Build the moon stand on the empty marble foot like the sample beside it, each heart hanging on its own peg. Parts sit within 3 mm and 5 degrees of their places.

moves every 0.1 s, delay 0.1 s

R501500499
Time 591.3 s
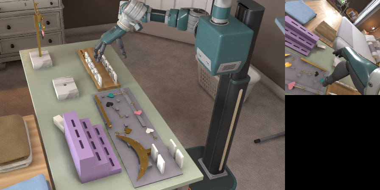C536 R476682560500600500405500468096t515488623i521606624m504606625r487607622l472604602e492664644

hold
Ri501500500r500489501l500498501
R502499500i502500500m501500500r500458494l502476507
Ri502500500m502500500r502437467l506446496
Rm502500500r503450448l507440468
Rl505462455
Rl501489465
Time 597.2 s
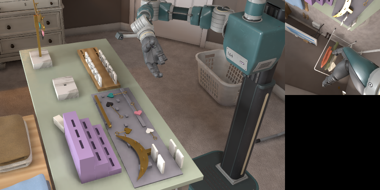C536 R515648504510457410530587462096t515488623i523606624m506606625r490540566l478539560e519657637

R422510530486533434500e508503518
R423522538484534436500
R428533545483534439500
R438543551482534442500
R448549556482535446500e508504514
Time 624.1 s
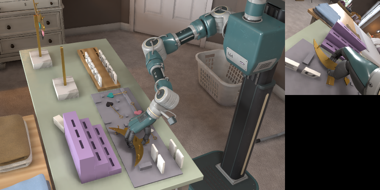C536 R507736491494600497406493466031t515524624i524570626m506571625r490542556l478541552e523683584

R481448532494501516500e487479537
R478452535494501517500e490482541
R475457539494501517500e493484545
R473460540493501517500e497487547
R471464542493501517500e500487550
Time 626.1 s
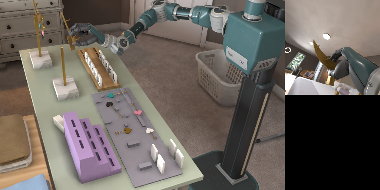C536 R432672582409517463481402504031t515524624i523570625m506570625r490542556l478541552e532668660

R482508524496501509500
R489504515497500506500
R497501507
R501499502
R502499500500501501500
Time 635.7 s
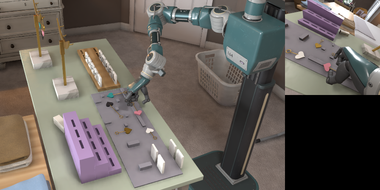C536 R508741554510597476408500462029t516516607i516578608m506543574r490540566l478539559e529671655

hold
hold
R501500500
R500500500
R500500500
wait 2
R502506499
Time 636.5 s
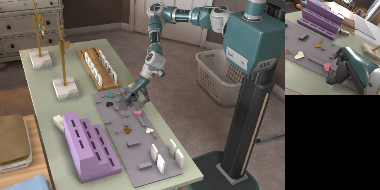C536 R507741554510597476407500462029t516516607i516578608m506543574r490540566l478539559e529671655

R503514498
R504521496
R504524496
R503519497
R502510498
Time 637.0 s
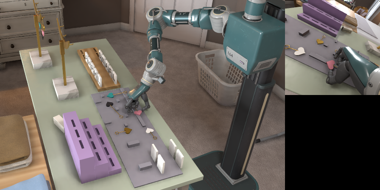C536 R508750553510596476407501462029t516516607i516578608m506543574r490540566l478539559e529675652

hold
R502500499
Rt500504499i500498500
Rt501506499i501492500
Rt501506499i501489500
Ri501495500
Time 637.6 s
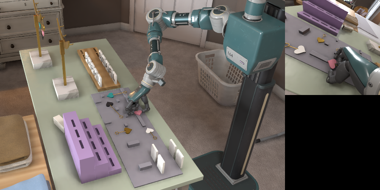C536 R508752552510596476407500462025t516520607i516575608m506543574r490540566l478539559e529677652

Rt500498500
Rt499501499i500498498m500500499r500500499
Rt500504499i501494497m500500497r500500497l501500497
Rt500507498i501493497
Rm500500497r500500497
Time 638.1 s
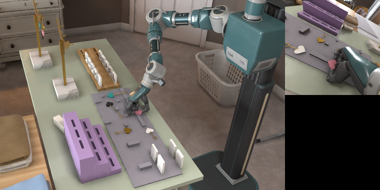C536 R508752552510596476407500462020t516521606i517570607m506543573r490540565l478539559e529677652

Rt501508498i501492498m500500497r500500497l501501498
Rm500500497r500500497l501501498
Rm500500497r500500497l500501498
Rm500500497r500500497l500500498
hold
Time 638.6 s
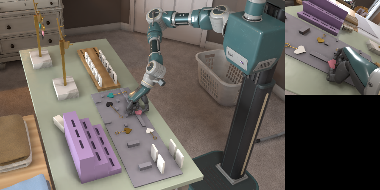C536 R508752552510596476407500462018t517523606i517569607m506544568r490540560l479540555e529677652

R501498500m500500497r500501497l500501498
R501495500
R500489500501499501500
R499481499502497504500m500501498r499501499l500501499
R495469500504494508500e498483505
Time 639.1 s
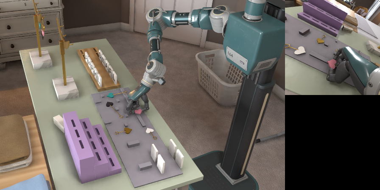C536 R508750552510597476408500462018t517523606i517570607m506544564r490541557l479541552e529676652

R492459501505490513500e499479506
R488456503507488517500r500502499e501479509
R485457505508487518500
R481458507508486519500
R479461508508485520500
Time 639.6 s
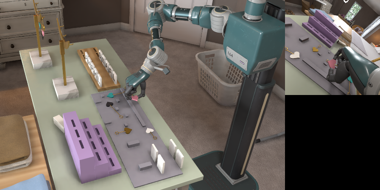C536 R502730554489598485418482445019t517523606i517570607m506545563r490543556l478542551e529666655

R477464510508486520500
R475466513508486520500
R474468516508486519500
R473471519508486519500
R471474521508486520500
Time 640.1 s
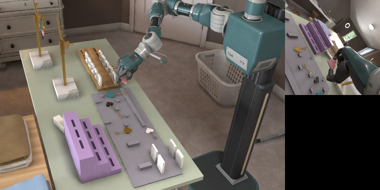C536 R487710560456590491446466423019t517523606i517570607m506545563r490543556l478542551e534659664

R471478524508485520500
R470483527508485520500
R469487529508486520500
R468491530508486520500
R468495530508486520500
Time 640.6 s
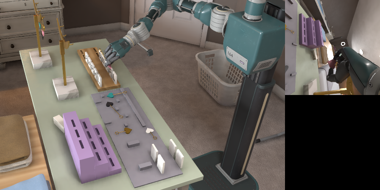C536 R469699573429569487483465408018t517523606i517570607m506545563r490543556l478542551e543656673

R467500530508486520500
R466504528508486520500
R464507524508486519500
R462508518508486519500
R461507510507487518500
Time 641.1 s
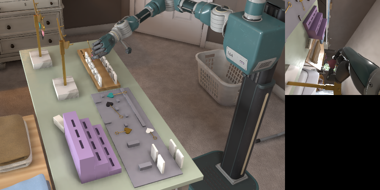C536 R448699587413542473519478404018t517523606i517570607m506545563r490543556l478542551e544658674

R464506503506490515500
R474503499504493511500
R484501498503495507500
R493500499
R499499500
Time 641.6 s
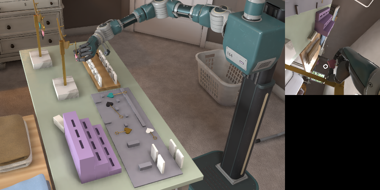C536 R431702589411524460539494408018t517523606i517570607m506545563r490543556l478542551e534664663

hold
hold
hold
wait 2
R502498499
hold
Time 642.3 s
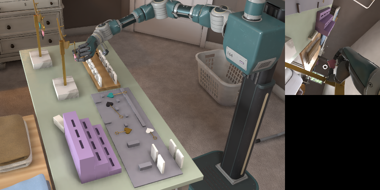C536 R431702589411523460539494408018t517523606i517570607m506545563r490543556l478542551e534664662

hold
hold
R499500498500500501500
R496500497500500502500
R493501495
R491501495
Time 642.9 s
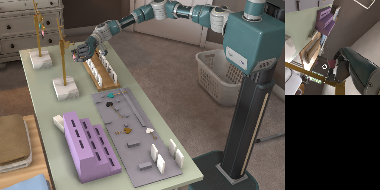C536 R429702588411522460539495408018t517523606i517570607m506545563r490543556l478542551e533664661

R491501495
R492501496
R495501496
R497500497
hold
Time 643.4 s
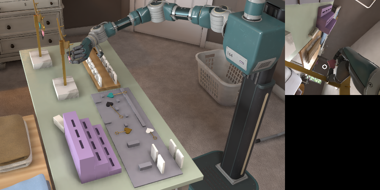C536 R424703586411522460540495408018t517523606i517570607m506545563r490543556l478542551e529666656

R501499500
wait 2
R501501500499501500500
R501502500t500505499i501493498
Rt500502500i500498500
Rt500499500i500501500
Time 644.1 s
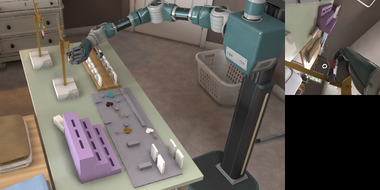C536 R424704586411522461539494408019t517523606i517570608m506545563r490543556l478542551e529667655

Rt500498500
Rt500498499i500501499
Rt500497500i500502500
Rt499495500i499505500m500500502r500499501l500499501
Rt499496500m500499506r500499502l500500503
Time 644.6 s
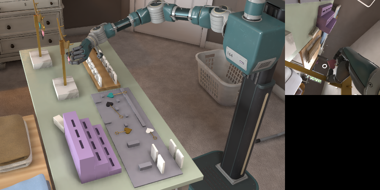C536 R424704586411522461539494408023t517521606i517572608m506545563r490543556l478542551e529667655

Rt499498500r500498506l500499504
Rm500500506r500499504l501497504
Rm500500506r500499507l501498505
Rr500499505
Rr500499503
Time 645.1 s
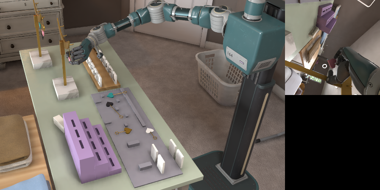C536 R424704586411522461539494408028t516517606i516576608m506544571r490541562l478539557e529667655

Rm500500501r500500502l500500501
Rr500500501
hold
R504499501
R508498501
R514495502499502499500
R520489500499503498500t501503500i501497500
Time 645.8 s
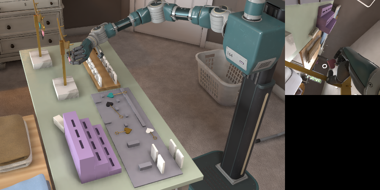C536 R425704586411522461539494408028t516517606i516576608m506544574r490540566l478539559e530667657

R526477493498506494500t501508500i501492500
R530467484497509490500t501512500i501488500
R529469478496510489500t501510500i501490500
R525476475496509490500i501495500
R522481474496509490500i500498500
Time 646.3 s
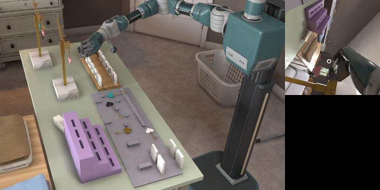C536 R438692582410532472525486404011t517528607i517565608m506544574r490540566l478539559e537659667

R527484469496511489500t499494499i500498499
R536488462495513487500t500494500i500499500
R543495458495514485500t500502500e490480488
R545504458495515484500t500503499i500498499e485486482
R545510459494516484500t501506498i501495498m500500497r500500497l501500498e480491474
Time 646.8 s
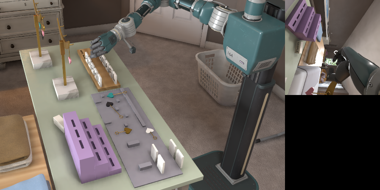C536 R455686565415551487500475403012t517526607i518563608m506543574r490540566l478539559e535648664

R545515460494516484500t500502500i500500501m500500501r499500500l501500501e477496469
R545518462495515484500t500502500i500499500m500500501r499500500l501500500e476500465
R545522464495515484500t500500501i499503501r500500502l500500501e476500460
R544525465494516484500
R543527466494516484500
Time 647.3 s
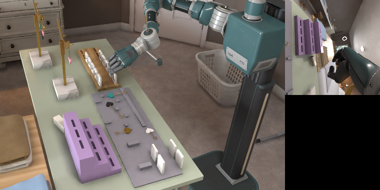C536 R480696546433574503464472411006t517531606i518562607m506543574r490540566l479539559e523645646

R542529468494516483500
R541532469495515484500e485515450
R540535471495515484500e489519451
R539537472494516484500e493525455
R536539476494515484500e497528462
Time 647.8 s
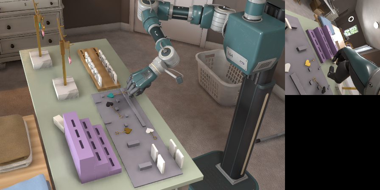C536 R504713530461592511433480429007t517531606i518563608m506543574r490540566l479539559e515652619

R532541479495514485500
R527541483495513487500
R521539487496511489500
R514532491497508491500e504522489
R509522494498505494500e503513493
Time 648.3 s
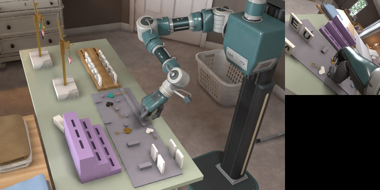C536 R520735520490599509414496450007t517531606i518563608m506543574r490540566l479539559e515669603

R505512497498503497500
R503504499499501499500
hold
hold
R501500500
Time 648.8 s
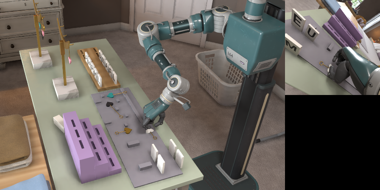C536 R523742518496600508411500454007t517531606i518563608m506543574r490540566l479539559e516673601

R501506500
R501514501500499500500
R501522501500498500500
R501525501501498501500
R501520501
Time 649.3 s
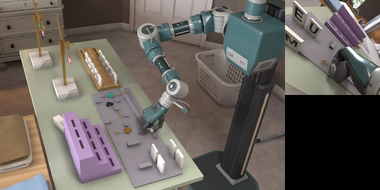C536 R523749519496600508412501453007t517531606i518563608m506543574r490540566l479539559e517676602

R501511501
hold
R501501500
Rt500503500i500498500e499497499
Rt500505500i500495500
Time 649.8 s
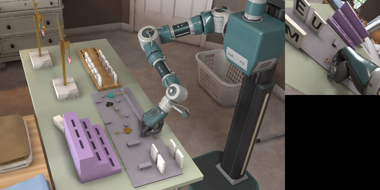C536 R523753519496600508412500452007t517531606i518563607m506543574r490540566l479539559e518679601

hold
Ri500496501
Ri500496501
Rt500501500i501496500
Rt500502500i501495500
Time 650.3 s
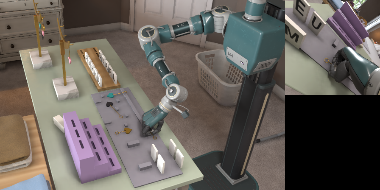C536 R523753519496600508412500452000t517536606i518557608m506543574r490540566l479539559e518678601

Rt500503500i500495500
Rt500503500i500496500
Rt500504500i500500501
R502501500t500501499i500498499r500500499
Rt501504497i501495497m500500497r500500497l500500498
